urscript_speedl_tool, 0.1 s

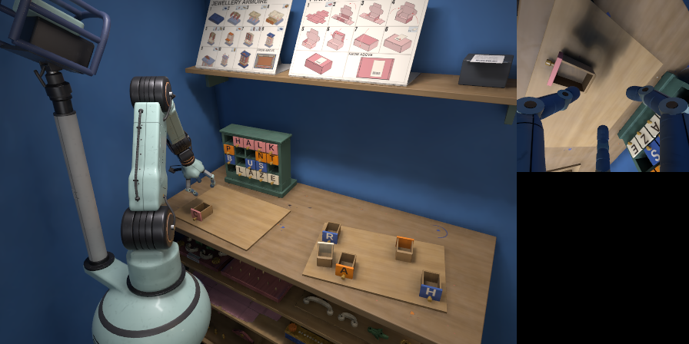R -288 731 1281, 20 94 28, 56 -34 75, 71, tips 0 -43 146, 38 22 147, -37 22 147. Base. Camera 871, -3 47 88, 100 6 0

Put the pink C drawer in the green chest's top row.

speedl(in_tool([-0.032, -0.210, 0.029, 0.05, 0.00, 0.02]), a=5)
rq_move(128)
set_thumb([0.000, 0.000, 0.000])
set_index([0.000, 0.000, 0.000])
set_middle([0.000, 0.000, 0.000])
set_base([0.000, 0.000, 0.00])
